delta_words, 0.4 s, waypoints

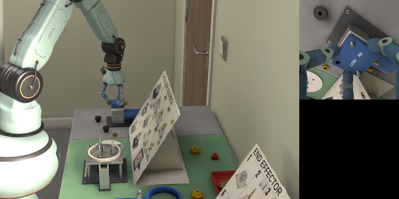R -147 777 1755, 0 100 0, 99 0 13, 50, tips 0 -24 146, 36 18 146, -31 15 146. Base. Camera 878, 0 40 92, 100 0 0

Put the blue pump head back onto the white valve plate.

R down 3 tipaway 0 open 7t500495500i504502500m496502500 B500500500
